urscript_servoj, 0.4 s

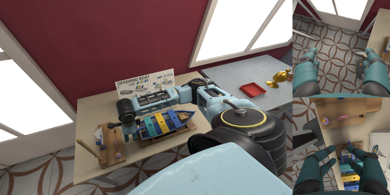R joints 52 45 -79 120 57 -88 98, 362 -125 179, 3 0 -100, 90 -43 3, 26, tips 19 -21 131, 19 21 131, -19 21 131, -19 -21 131. L joints 117 100 -85 123 -95 97 -70, 401 449 496, 44 13 -89, 3 -99 -13, 112, tips 19 66 131, 19 -66 131, -19 -66 131, -19 66 131. Torso joints 910. Base. Camera 115 -45 757, 52 -38 -76, -59 -81 0
servoj([0.9099, 0.7825, -1.3855, 2.0968, 0.9964, -1.5349, 1.7168]) # right
rq_move(196) # right
set_thumb([0.019, -0.021, 0.131]) # right
set_index([0.019, 0.021, 0.131]) # right
set_middle([-0.019, 0.021, 0.131]) # right
set_ring([-0.019, -0.021, 0.131]) # right
servoj([2.0368, 1.7424, -1.4886, 2.1412, -1.6508, 1.6949, -1.2150]) # left
rq_move(0) # left
set_thumb([0.019, 0.066, 0.131]) # left
set_index([0.019, -0.066, 0.131]) # left
set_middle([-0.019, -0.066, 0.131]) # left
set_ring([-0.019, 0.066, 0.131]) # left
set_torso([0.910])
set_base([0.000, 0.000, 0.0000])

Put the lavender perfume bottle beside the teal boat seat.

servoj([0.8289, 0.4692, -1.4381, 1.9354, 0.8744, -1.5972, 2.0868]) # right
rq_move(195) # right
servoj([2.0376, 1.7434, -1.4877, 2.1443, -1.6496, 1.6958, -1.2133]) # left
set_base([0.000, 0.000, -0.0001])
